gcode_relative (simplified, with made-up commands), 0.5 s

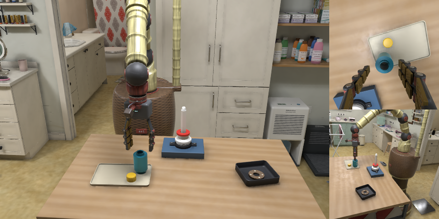R 667 45 983, 0 0 -100, -27 -96 0, 74. Base. Camera 1662 164 1545, -92 -2 -39, -2 100 -1

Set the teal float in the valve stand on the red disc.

G91 G1 X0.4 Y-1.1 Z-41.4
